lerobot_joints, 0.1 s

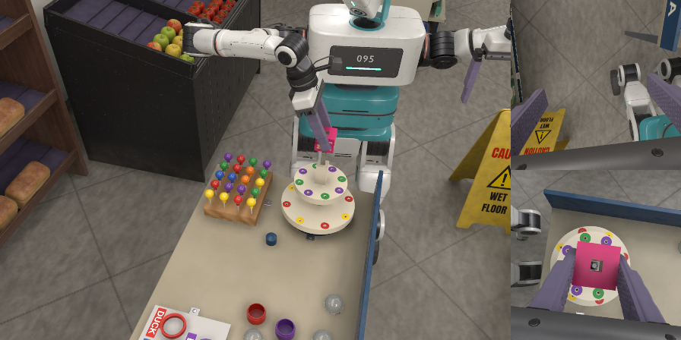R joints 118 47 -93 106 -59 79 -19, 424 -107 262, 7 40 -92, 98 -18 0, 47. L joints 146 58 -105 103 -52 115 -130, 340 300 353, 0 0 -100, 0 -100 0, 128. Torso joints 315. Base. Camera 1371 -206 1027, -73 -7 -68, -9 100 0
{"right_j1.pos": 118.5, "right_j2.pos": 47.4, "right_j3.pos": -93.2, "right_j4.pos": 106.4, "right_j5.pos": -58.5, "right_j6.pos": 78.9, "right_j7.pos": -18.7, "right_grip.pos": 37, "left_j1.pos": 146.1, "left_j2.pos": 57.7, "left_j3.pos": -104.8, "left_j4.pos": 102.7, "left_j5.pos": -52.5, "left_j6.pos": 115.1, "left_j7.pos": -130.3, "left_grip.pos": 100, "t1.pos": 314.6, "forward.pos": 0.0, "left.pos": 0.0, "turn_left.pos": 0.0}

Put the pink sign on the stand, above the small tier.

{"right_j1.pos": 117.4, "right_j2.pos": 48.0, "right_j3.pos": -93.8, "right_j4.pos": 107.9, "right_j5.pos": -59.9, "right_j6.pos": 77.5, "right_j7.pos": -17.9, "right_grip.pos": 33, "left_j1.pos": 146.2, "left_j2.pos": 57.7, "left_j3.pos": -104.8, "left_j4.pos": 102.7, "left_j5.pos": -52.5, "left_j6.pos": 115.1, "left_j7.pos": -130.3, "left_grip.pos": 100, "t1.pos": 314.6, "forward.pos": -0.1, "left.pos": 0.0, "turn_left.pos": 0.0}
